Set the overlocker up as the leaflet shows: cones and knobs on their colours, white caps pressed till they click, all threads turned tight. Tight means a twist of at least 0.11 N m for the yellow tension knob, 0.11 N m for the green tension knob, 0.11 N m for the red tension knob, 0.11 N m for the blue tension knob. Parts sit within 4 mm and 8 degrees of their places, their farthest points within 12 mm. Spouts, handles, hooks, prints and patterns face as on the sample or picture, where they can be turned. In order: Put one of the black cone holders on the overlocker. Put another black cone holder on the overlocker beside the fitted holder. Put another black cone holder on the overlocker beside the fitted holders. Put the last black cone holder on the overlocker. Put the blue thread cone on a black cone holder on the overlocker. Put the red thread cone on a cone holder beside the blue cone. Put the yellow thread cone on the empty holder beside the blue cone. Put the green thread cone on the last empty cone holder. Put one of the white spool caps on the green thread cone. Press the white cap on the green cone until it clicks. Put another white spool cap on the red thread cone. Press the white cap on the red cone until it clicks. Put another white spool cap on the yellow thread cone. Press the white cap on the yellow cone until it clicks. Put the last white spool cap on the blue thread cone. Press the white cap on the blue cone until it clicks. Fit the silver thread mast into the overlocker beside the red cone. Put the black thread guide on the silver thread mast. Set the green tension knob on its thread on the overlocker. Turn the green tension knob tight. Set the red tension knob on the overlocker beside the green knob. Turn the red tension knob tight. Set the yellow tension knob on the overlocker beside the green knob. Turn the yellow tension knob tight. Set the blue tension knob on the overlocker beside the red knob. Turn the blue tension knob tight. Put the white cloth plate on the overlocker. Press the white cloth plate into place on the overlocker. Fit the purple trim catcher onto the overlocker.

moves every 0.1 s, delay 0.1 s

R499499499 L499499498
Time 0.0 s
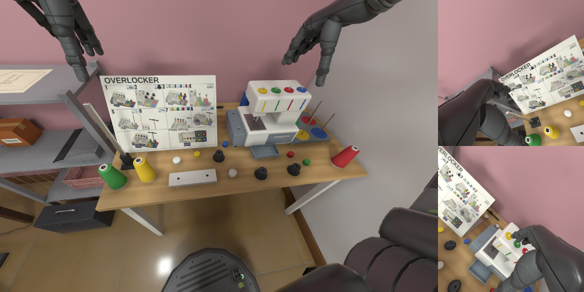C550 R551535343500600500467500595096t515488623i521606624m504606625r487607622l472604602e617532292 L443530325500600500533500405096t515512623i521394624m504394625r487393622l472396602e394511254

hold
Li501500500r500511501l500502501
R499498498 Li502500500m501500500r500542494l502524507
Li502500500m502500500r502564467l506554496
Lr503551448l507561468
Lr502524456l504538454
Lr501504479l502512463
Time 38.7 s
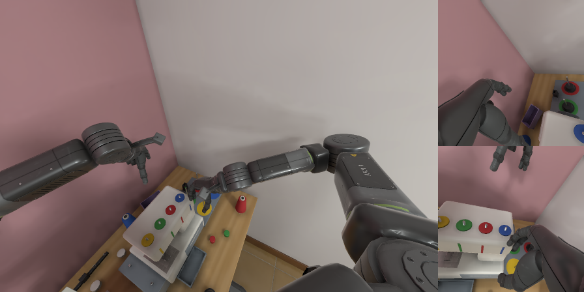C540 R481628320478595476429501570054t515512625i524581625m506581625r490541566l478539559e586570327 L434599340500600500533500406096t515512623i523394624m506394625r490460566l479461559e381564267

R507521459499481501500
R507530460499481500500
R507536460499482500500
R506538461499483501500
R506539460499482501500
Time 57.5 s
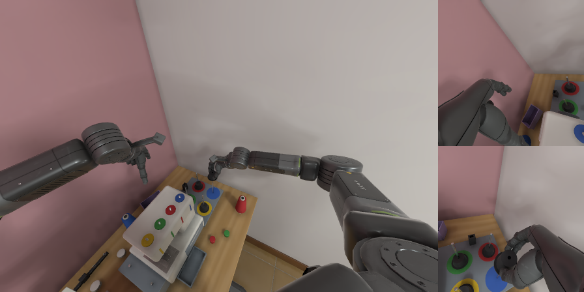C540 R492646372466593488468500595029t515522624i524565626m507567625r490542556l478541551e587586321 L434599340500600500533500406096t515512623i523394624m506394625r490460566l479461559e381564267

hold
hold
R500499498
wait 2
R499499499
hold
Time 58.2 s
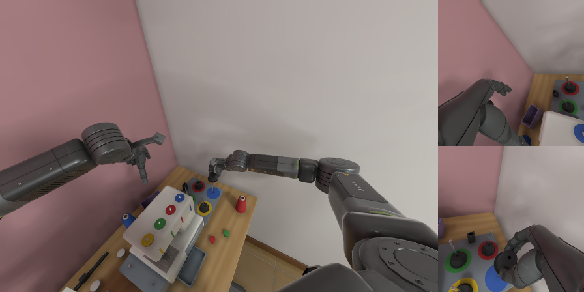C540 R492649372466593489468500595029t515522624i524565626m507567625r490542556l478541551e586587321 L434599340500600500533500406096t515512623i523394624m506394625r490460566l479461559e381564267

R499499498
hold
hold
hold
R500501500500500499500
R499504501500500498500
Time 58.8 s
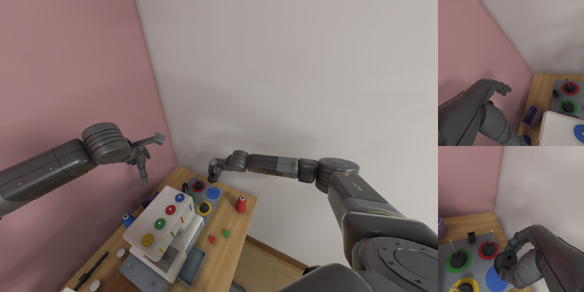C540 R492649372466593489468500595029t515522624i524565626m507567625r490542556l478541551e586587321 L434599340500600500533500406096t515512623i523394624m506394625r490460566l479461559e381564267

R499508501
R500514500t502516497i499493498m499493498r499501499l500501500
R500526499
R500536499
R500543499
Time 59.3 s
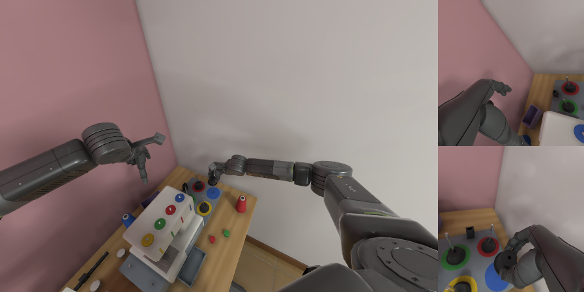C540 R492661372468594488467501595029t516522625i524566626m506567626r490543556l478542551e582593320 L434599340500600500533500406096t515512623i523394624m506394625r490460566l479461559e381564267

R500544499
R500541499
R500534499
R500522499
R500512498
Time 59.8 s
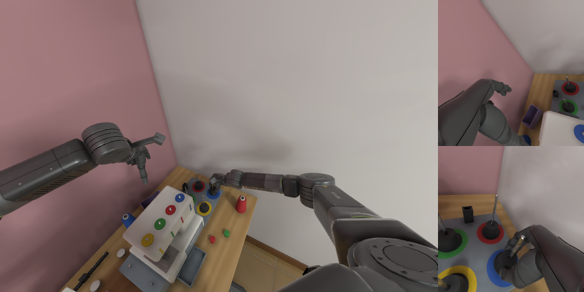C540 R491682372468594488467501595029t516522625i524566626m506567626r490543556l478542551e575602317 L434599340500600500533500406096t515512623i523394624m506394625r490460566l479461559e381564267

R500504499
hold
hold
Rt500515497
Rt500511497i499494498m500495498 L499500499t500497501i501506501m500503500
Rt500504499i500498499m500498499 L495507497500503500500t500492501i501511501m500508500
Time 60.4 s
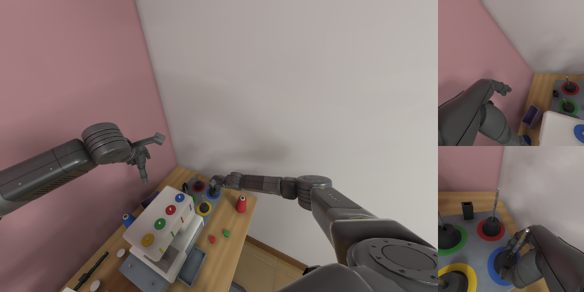C540 R491683372468594488468500595029t516522625i524566626m506567626r490543556l478542551e575602317 L434599340500600500533500406096t515512623i523395624m506394625r490460566l479461559e381564267

R500497499t501500500i500501500m500501500 L489516495500507500500t500488501i500514501m500512500
R500488499t500499500i500502500 L481527493500511500500t500488500i500512500m500512500
R500476499t500498500i500502500m500502500 L474535492500514500500t500489500i500510500m500512500
R500464499t500498500i500502500m500503500 L472539490500515500500t500494500i500504500m500510500
R500457500t500495500i500507500m500507500r500499501l500499501 L471540490501516500500t500493500i500503500m500505500
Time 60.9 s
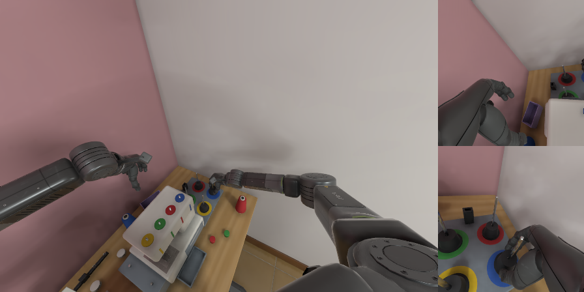C540 R491674372468594489468500595035t516519624i524568625m506570626r490543556l478542551e579599318 L424615337500600499513499401067t515495624i524414626m506412625r490460566l479461559e374571253

R501455499t500494500i500510500m500509500r500499502l501498504 L472541490501516500500t500497500i500501500m501500500
R501456499t500497500r500500505l500499503 L472541491500516500500t500493500i500504500m500501500r500500498l500499499e491507473
R505465497500500499500r500499504l501498505 L473540491500516500500t500499500i500501500m500501500r500500499l500499500e493503478
R511475493500500498500r500499506l500500503 L472540491500516500500t500494500i500503500m500505500r500500499l500500499
R524484485501500495500r500499505l500500503 L472540491501516500500t500501500i500499500m500501500r500500501l500500501
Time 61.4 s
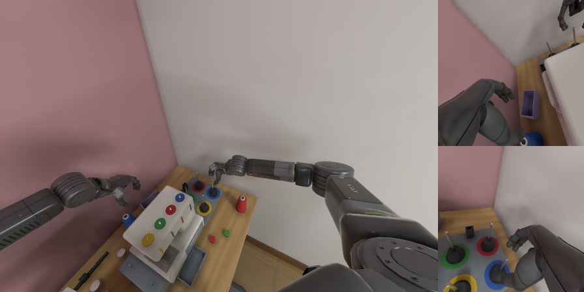C540 R494654371469595489468501595048t515515624i524578625m506579626r490541561l478540556e586589320 L408638333500600499482499402058t515489624i524417626m506415625r490460565l479461559e369575240

R537489478503500493500r500499505l501500502 L472540491501516500500
R544492473503499491500r500500502 L474538491500515500500
R546491472503499490500r500500501l501500501 L475537492500515500500
R546491472503500491500l500500501 L483530495501511500500
R546492472503500491500 L491521497501506500500
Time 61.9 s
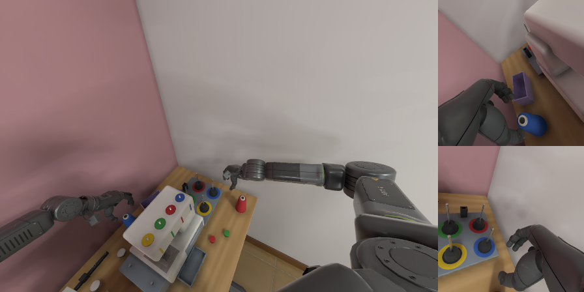C540 R517649358485599495468500595048t515515624i524578625m506579626r490541566l479540558e605581311 L395658329500600500458500409059t515490624i524416626m506416625r490460566l479461560e370581237

R546492473503499490500l500499501 L497510498
R543492474503499491500
R534494479502499493500
R524496485501500495500
R512498492500500497500
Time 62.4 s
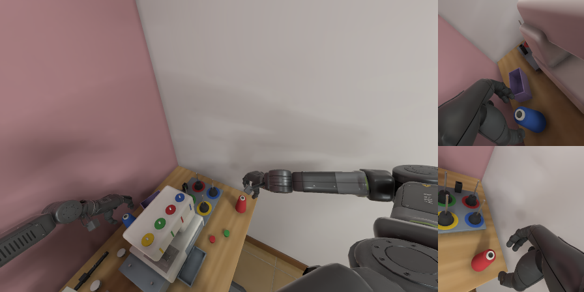C540 R536646347498600500467499594048t515515624i524578625m506579626r490541566l478539559e616573301 L393661329500600500456500410059t515490624i524416626m506416625r490460566l479461560e370582238

hold
hold
hold
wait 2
R500499500
hold
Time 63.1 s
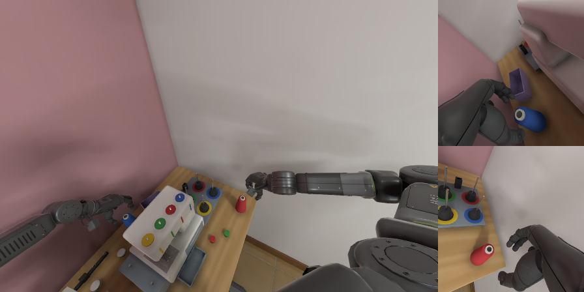C540 R538646346500600500467500594048t515515624i524578625m506579626r490541566l478539559e618571299 L394661329500600500456500410059t515490624i524416626m506416625r490460566l479461560e370582237

R500499500
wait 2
L500508499t500495500i500505500m500505500
L501516500
L501520500t500495500i500505500m500505500
L500519500t500496500i500505500m500505500
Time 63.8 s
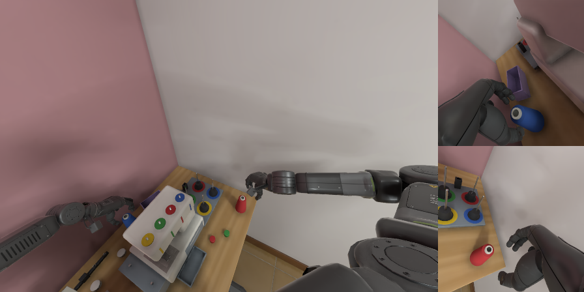C540 R538646346500600500467500594048t515515624i524578625m506579626r490541566l478539559e618571299 L394666329500600500456500410051t515486624i524420626m506420625r490460566l479461560e371584238

L500516499t500496500i500505500m500505500
L501511500t500496500i500505500m500505500
L500505499t500496500i500506500m500505500
L500501499t500496500i500506500m500505500
Lt500496500i500506500m500505500
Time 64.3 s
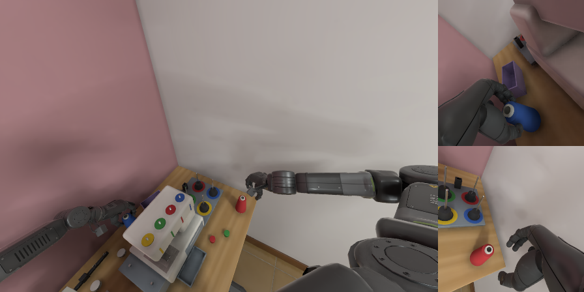C540 R538646346500600500467500594048t515515624i524578625m506579626r490541566l478539559e618571299 L394673329500600500456500410038t515481624i524428626m506428625r490460566l479461560e373589240

Lt500501500i500501500m500502500
Lt500495499i499503499m500502499r500500499
Lt501488498i499505498m500504498r500500497l500500497
Lt501484497i499507498m500506498l501500497
L500497499r500500497
L500489500t501485497i499508498m500507498r500500497l501499498
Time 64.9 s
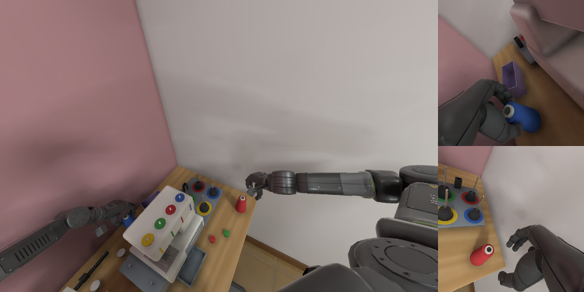C540 R538646346500600500467500594048t515515624i524578625m506579626r490541566l478539559e618571299 L394673329500600500456500410035t515480624i524430625m506429625r490460564l479461557e373589240

L501478501l501500498e494487499
L507467503i499508499r500500497l500500498e492480500
L515460505499499500500r500500497l500500498
L521456508499498500500
L524453511500498500500r500499497l500499498
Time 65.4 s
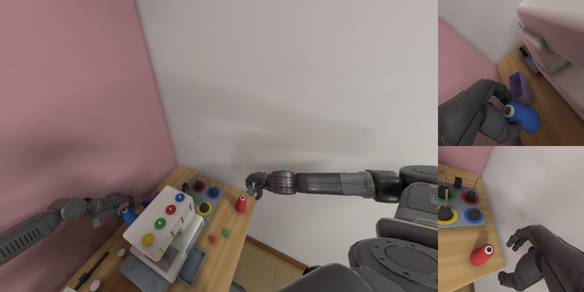C540 R538646346500600500467500594048t515515624i524578625m506579626r490541566l478539559e618571299 L399655331500600500457500410035t515480624i524430626m506429625r490460559l479460554e370579240

L526453512500498500500
L527453511500498500500
L527453511500498500500r500499499l500499498
L526452511500498500500
L526453511500498500500e503483517
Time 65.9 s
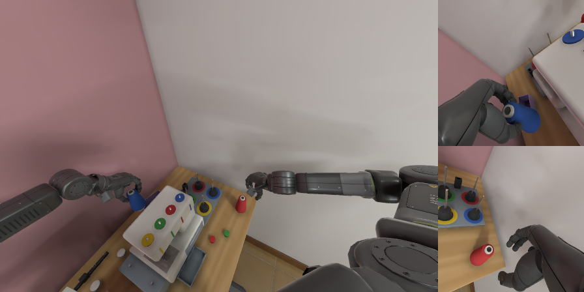C540 R538646346500600500467500594048t515515624i524578625m506579626r490541566l478539559e618571299 L412633337500600500460500408035t515480624i524430626m506429625r490459557l478459551e370573244

L527453511500498500500r499499499e505480521
L528456512500498500500
L532459513500498500500
L536464515500497499500
L540471517500497499500
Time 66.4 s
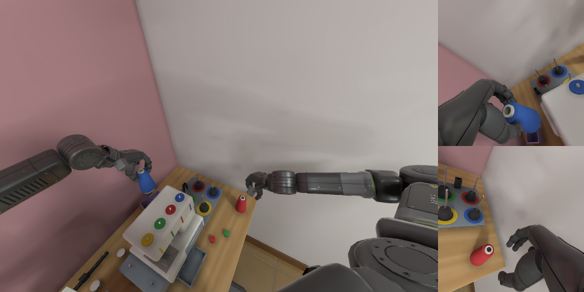C540 R538646346500600500467500594048t515515624i524578625m506579626r490541566l478539559e618571299 L430608345500600500465500406035t515480624i524430626m506429625r490458556l478458551e375563259

L544483519500497500500
L547495520500496500500
L548506520501496500500e532500536
L546513519501497500500e533503532
L543519518501497500500e535507530
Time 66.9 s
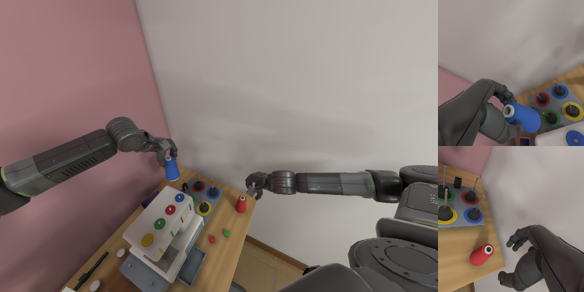C540 R538646346500600500467500594048t515515624i524578625m506579626r490541566l478539559e617571298 L453606355500600499471499404035t515480624i524430626m506429625r490458556l478458551e387562275

L543523518500496500500
L542524517500496500500
L543523517501497500500
L543524518501497500500
L541523517501497500500
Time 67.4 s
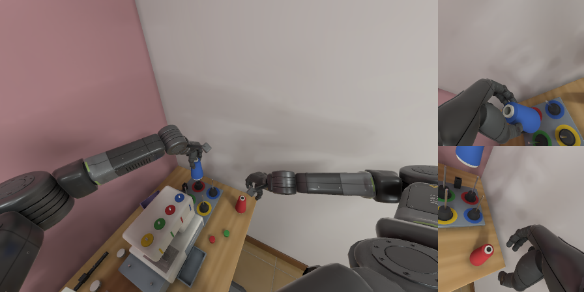C540 R538646346500600500467500594048t515515624i524578625m506579626r490541566l478539559e617571298 L479620367500600499477499403035t515480624i524430626m506429625r490458556l478458551e413569291

L535522514501497500500e540510512
L526520510e532507508
L513519505501499500500
L503518501
L498512499
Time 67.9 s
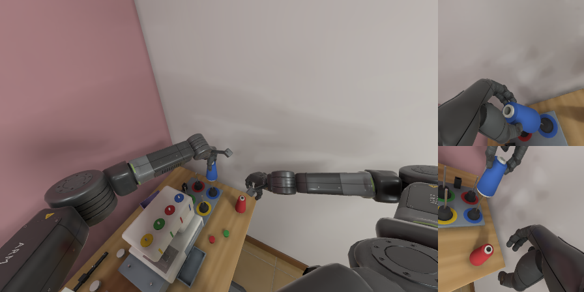C540 R538646346500600500467500594048t515515624i524578625m506579626r490541566l478539559e617571298 L491632372499600499480499402035t515480624i524430626m506429625r490458556l478458551e427575295

hold
hold
L500498498
hold
L500502499500500499500
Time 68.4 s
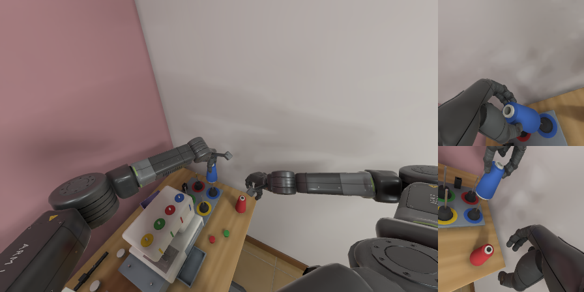C540 R538646346500600500467500594048t515515624i524578625m506579626r490541566l478539559e617571298 L491633372500600500480500402035t515480624i524430626m506429625r490458556l478458551e427575294

L499506499500500498500
L499511498500500498500
L499516499
L499527499
L500536499
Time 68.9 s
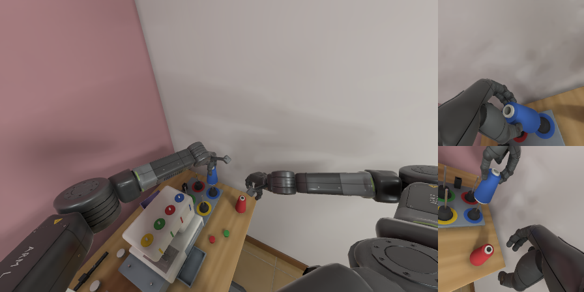C540 R538646346500600500467500594048t515515624i524578625m506579626r490541566l478539559e617571298 L491642372502600500480500402035t515480624i524430626m506429625r490458556l478458551e428581293

L500541498
L500543498
L499537498
L499528498
L499518499
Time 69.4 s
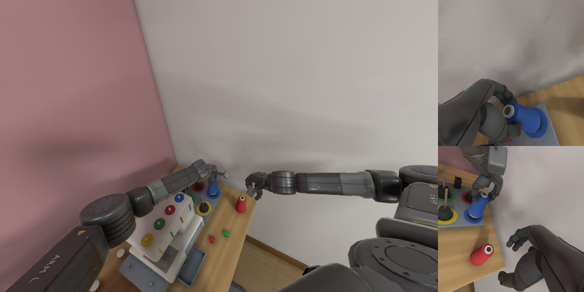C540 R538646346500600500467500594048t515515624i524578625m506579626r490541566l478539559e617571298 L491662372502600499480500402035t515480624i524430626m506429625r490458556l478458551e434590291

L500510499
L499504499
hold
hold
R497502501500496500500t500495500i499505500m500505500 Lt501493499i500504499m500503499
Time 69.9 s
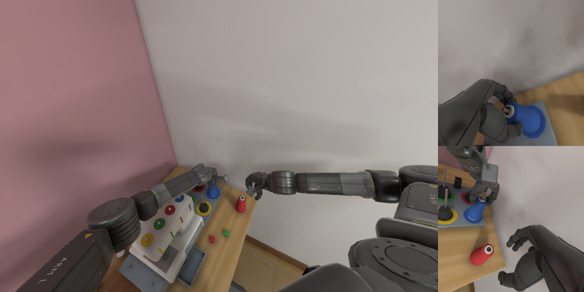C540 R538646346500600500467500594048t515515624i524578625m506579626r490541566l478539559e617571299 L491666372502600500480500402035t515480624i524430626m506429625r490458556l478458551e437593290

R495505502501492500500t500494500i499506500 L499498499t500501500i500501500m500501500
R492509503501488500500 L499490499i500499500m500499500
R489513504500484500500i500502500m500502500 L500480499t500501500i500498500m500498500
R488514505500483500500 L500472499t500501500i500497500m500497500
R488515505500482500500e492502510 L498468497t500503500i500494500m500495500r500501501l500501501
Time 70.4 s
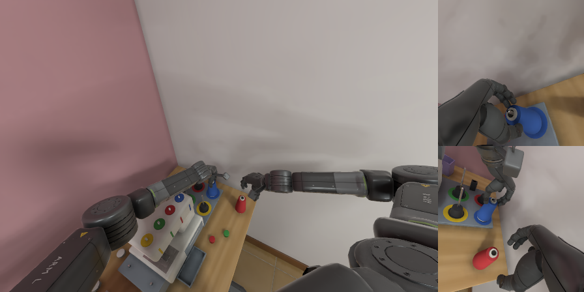C540 R534651348500600500448500585059t515509624i523584625m506584626r490541566l478539559e616573300 L491661372502600500480500402038t515481624i524428626m506428625r490458556l478458551e435592290

R489514505500482500500 L488469492500497500500t500506500i500491500m500492500r500503503
R489513505500483500500 L477472487500494500500t500504500i500493500r500501506l500501504
R491514503500488500500 L467472482500491500500r500501505
R494513502501492500500 L461468478500490500500l501501506
R498508500 L459467476500489500500r500500502
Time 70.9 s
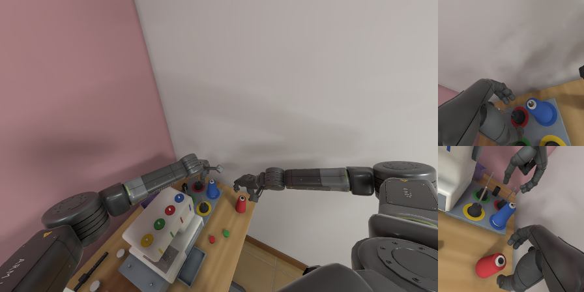C540 R529660351500600500426500567060t515509624i523584625m506584626r490541566l478539559e611575305 L480645366502600501491501400052t515486624i524419626m506420625r490460562l478460555e420586289

L460468476499489500500r500500502l501501504
L460468477499489501500r500500502
L459470477499489501500r500500502e466484484
L456474475499488501500r500500502e466485481
L454479474499488500500e467489477
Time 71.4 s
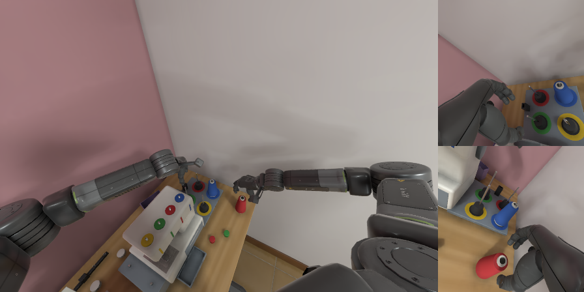C540 R529661351500600500425500566060t515509624i523584625m506584626r490541566l478539559e610576306 L458628354501600501512501401052t515487624i524419626m506419625r490460565l479461559e399579281

L453484474499488500500e469490475
L455487475499488501500
L464490479499490501500
L475494485499493500500
L487497492
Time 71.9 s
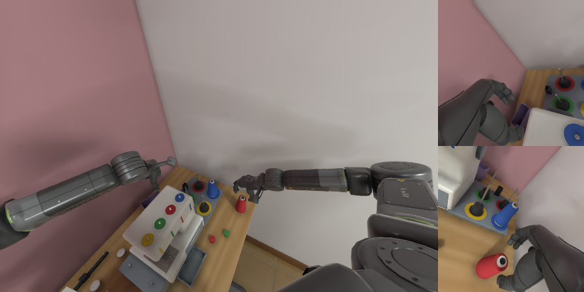C540 R529661351500600500425500566060t515509624i523584625m506584626r490541566l478539559e611576306 L435621341500600500533500405052t515487624i524419626m506419625r490460566l479461559e382574266

hold
hold
hold
hold
R499499498 L499499498
R499499497 L498500498
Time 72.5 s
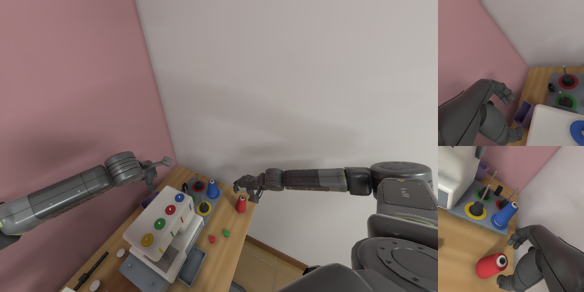C540 R529661351500600500425500566060t515509624i523584625m506584626r490541566l478539559e610576306 L434621341500600500533500406052t515487624i524419626m506419625r490460566l479461559e381574265

R499498498 L498500499
hold
hold
hold
R499507499t500505500i500495500m500495500
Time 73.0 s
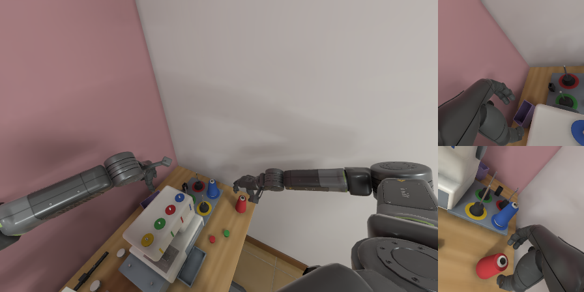C540 R529661351500600500425500566060t515509624i523584625m506584626r490541566l478539559e610576306 L434621341500600500533500406052t515487624i524419626m506419625r490460566l479461559e381574265

R499514499
R500519498t500505500i500495500m500495500
R500519499t500504500i500495500m500494500
R499516499t499504500i500495500m500494500
R500510499500500500500t499504500i500495500m500494500
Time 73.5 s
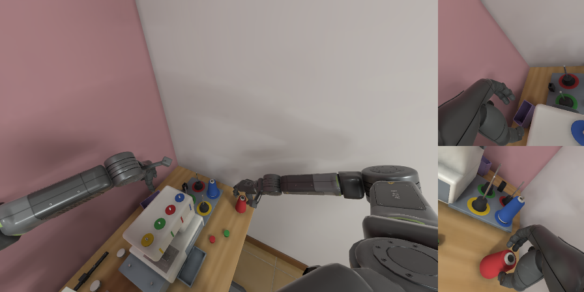C540 R529671351500600500425500566045t515516625i523576626m506576626r490541566l478539559e608581307 L434621341500600500533500406052t515487624i524419626m506419625r490460566l479461559e381574265

R500504499t500504500i500495500m500494500
Rt500504500i500494500m500494500
Rt500504500i500495500m500494500
Rt500500499i500497500m500500499
Rt500506499i500498499m500497498
Rt501512498i500496499m500495498r500500497l501501498
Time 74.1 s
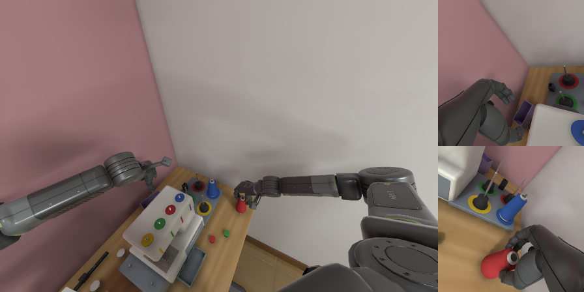C540 R529672351500600500425500566037t515518624i524570626m506570626r490541566l478539559e607582307 L434621341500600500533500406052t515487624i524419626m506419625r490460566l479461559e381574265

R499499499t501517497i499494498m500493498
R499497499t501515497r500500497l501501497
R499489499t501515497i499493498m500492498r500500497
R498478500l500500498
R491470503500502500500i499492499r500500497l500500498
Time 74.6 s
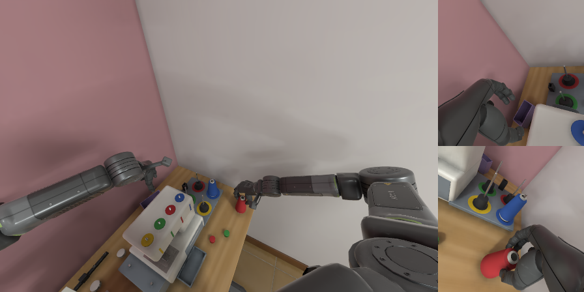C540 R529669351500600500425500566034t515520624i524570625m506569625r490541562l479540556e608580307 L434621341500600500533500406052t515487624i524419626m506419625r490460566l479461559e381574265

R483466507500504500500
R474462512500506500500r500501497l500501498
R469460515500508500500
R466458516500508500500r500501497l500501498
R467459516500508500500e476494522
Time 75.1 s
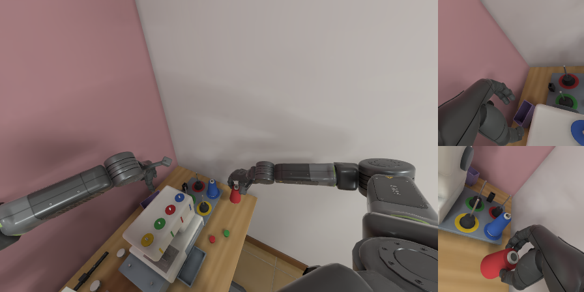C540 R517650357500600500432500573034t515520624i523570626m506569625r490541558l478541553e603577313 L434621341500600500533500406052t515487624i524419626m506419625r490460566l479461559e381574265

R466458516500508500500
R465460517501509500500r500501499l500501498
R462466518501509500500
R460472520500510500500
R456482522500511500500
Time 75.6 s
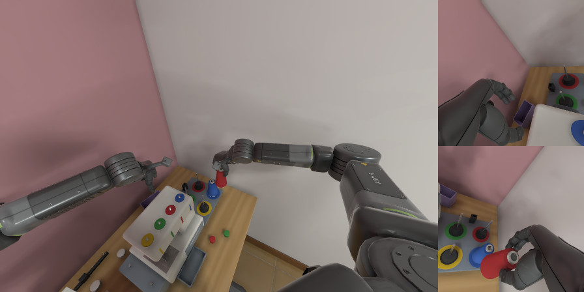C540 R500632366500600500443500582034t515520624i523570626m506569625r490542556l478542551e590575323 L434621341500600500533500406052t515487624i524419626m506419625r490460566l479461559e381574265

R452491523500512500500
R452496523501512500500
R454496522501511500500
R464498518501509500500
R475502512501506500500
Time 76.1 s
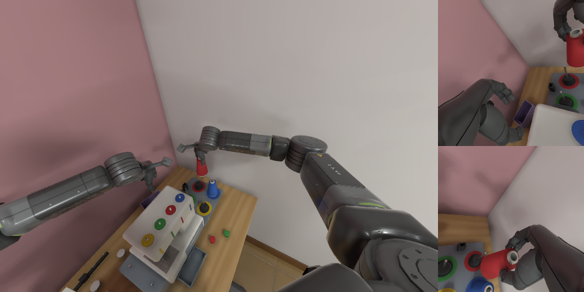C540 R476627379500600499462501593034t515520624i523570626m506569626r490542556l478542550e561576333 L434621340500600500533500406052t515487624i524419626m506419625r490460566l479461559e382574265

R489511506501503500500
R498516502
R501512499
hold
hold
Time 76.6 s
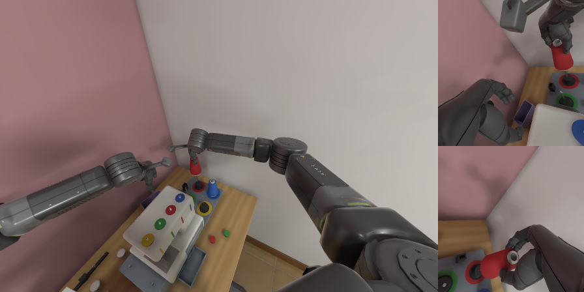C540 R469632383500600500468500595034t515520624i523570626m506569626r490542556l478542550e552578333 L434621340500600500533500406052t515487624i524419626m506419625r490460566l479461559e382574265

hold
hold
hold
R502499500
hold
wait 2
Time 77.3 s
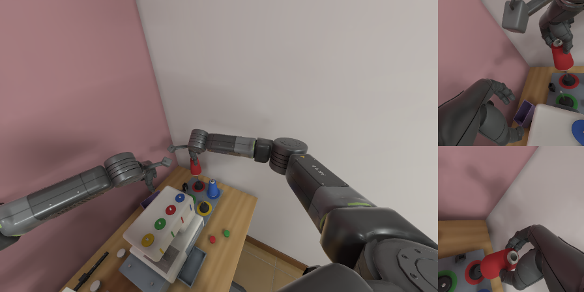C540 R469633383500600500468500595034t515520624i523570626m506569626r490542556l478542550e552578333 L434621340500600500533500406052t515487624i524419626m506419625r490460566l479461559e382574265

R501501499
R501504500501500501500
R502509500
R502514499
R501525499
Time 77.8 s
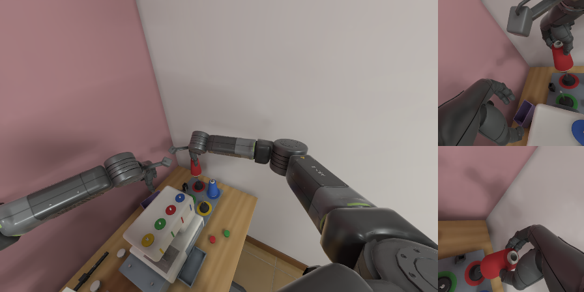C540 R469635383499600501468499595034t515520624i523570626m506569626r490542556l478542550e553579332 L434621340500600500533500406052t515487624i524419626m506419625r490460566l479461559e382574265

R500536499
R500543498
R500543499
R500539499
R501530499
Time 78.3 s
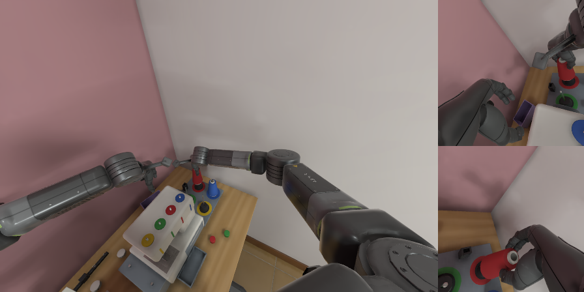C540 R469655383499600501468499595034t515520624i523570626m506569626r490542556l478542550e549588329 L434621340500600500533500406052t515487624i524419626m506419625r490460566l479461559e382574265

R501520499
R501511499
R501504499
hold
hold
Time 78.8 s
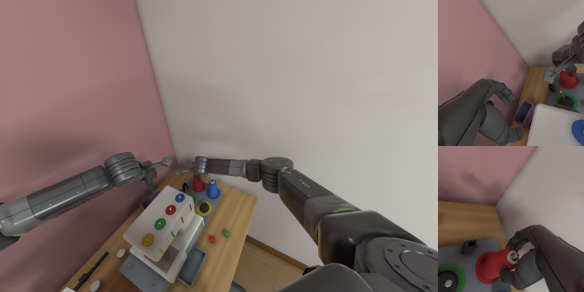C540 R469666383499600501468499595034t515520624i523570626m506569625r490542556l478542550e546593327 L434621340500600500533500406052t515487624i524419626m506419625r490460566l479461559e382574265

hold
R500499499t500507499i500496499m500496499 L501489499
R500498499t500501500i500499500m500499500 L501477499
R500490499t500499500i500501500m500501500 L501463499
R501482499t500499500i500502500m500502500 L501454499
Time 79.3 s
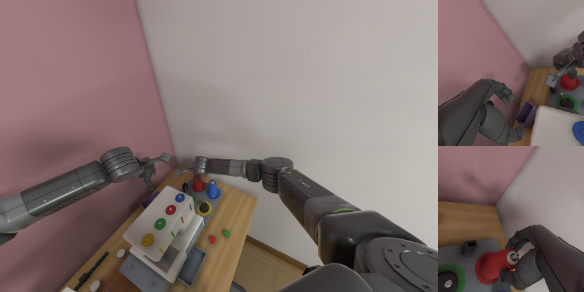C540 R469665383499600501468499595036t515519624i524570626m506569626r490542556l478542550e546593327 L434615340500600500533500406052t515487624i524419626m506419625r490460566l479461559e382572265

R501475500t500498500i500503500m500503500 L501448499e500474506
R501472498t500496500i500505500m500505500r500500501l500499501 L501447499e501471506
R498471492500498500500t500491500i500510500m500511500r500500503l501498503 L501448499e502471506
R495472484500495500500t500491500i500511500m500512500r500499504l501497504 L501452499
R492471474500491499500t500495500r500498507l501498506 L501462499
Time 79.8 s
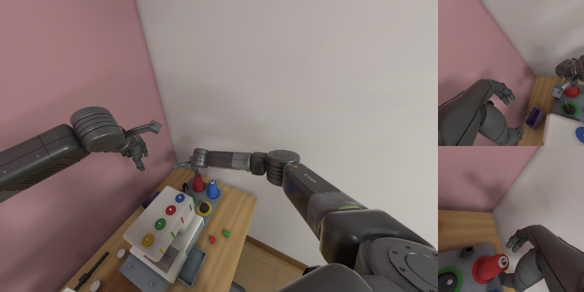C540 R468650380499600501464498593054t515511624i524581626m506581626r490542559l478540553e551586330 L434585340500600500533500406052t515487624i524419626m506419625r490460566l479461559e382556269

R489468466500488499500 L501473499
R489468462500488500500r500500503l500500503 L500486499
R488467462499488500500r500500502l500500502
R488467462499487500500r500500502
R488468463499487500500l501500502e500490503
